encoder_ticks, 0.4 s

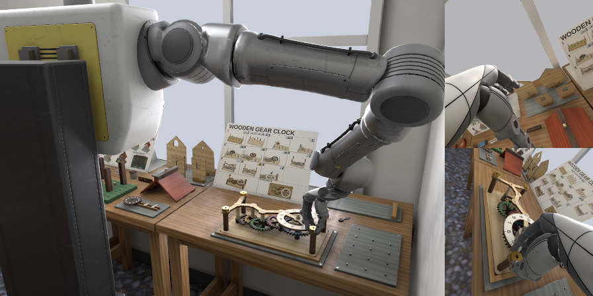R joints -16 85 -32 117 80 -17 -28, 355 -474 96, -2 0 -100, 73 69 -1, 15, tips 16 36 134, 27 67 135, 6 66 135, -11 47 60. L joints 80 66 -88 122 47 -65 87, 650 202 369, 0 0 -100, -100 0 0, 104, tips 9 10 133, 25 -112 135, 6 -113 135, -11 -113 131. Torso joints 910. Base. Camera -565 -525 607, 90 32 -29, 33 -94 -2
1863,3011,1685,3382,2962,1853,1732,15,16,36,134,27,67,135,6,66,135,-11,47,60,2955,2801,1042,3441,2581,1305,3043,104,9,10,133,25,-112,135,6,-113,135,-11,-113,131,910,0,0,2048

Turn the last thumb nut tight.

1685,2693,1932,3435,2342,1618,2359,0,17,55,127,24,58,132,7,59,133,-11,47,60,2955,2802,1041,3440,2581,1308,3042,104,9,10,133,25,-112,135,6,-113,135,-11,-113,131,910,0,0,2048
